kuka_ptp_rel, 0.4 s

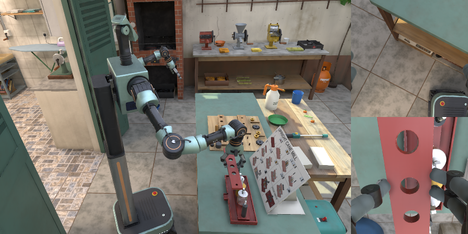R joints 6 62 90 62 -97 23, 431 -551 207, -1 1 -100, 92 -39 -1, 45, tips 0 -31 145, 12 31 146, -12 31 146. L joints 14 62 102 -119 83 -80, 540 484 312, 44 0 -90, 0 -100 0, 126, tips 0 75 145, 12 -74 147, -12 -74 147. Torso joints 880. Base. Camera -157 -1314 1100, 29 79 -53, 93 -37 -4

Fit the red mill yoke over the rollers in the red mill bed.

R: PTP_REL {A1 0.05, A2 -0.04, A3 -0.26, A4 -0.02, A5 0.06, A6 -0.23}
R: GRIP(30.6)
L: PTP_REL {A1 0.12, A2 -0.17, A3 0.16, A4 -0.21, A5 0.24, A6 0.10}
SET_base({forward -10.2, left -11.2, turn_left -2.08})
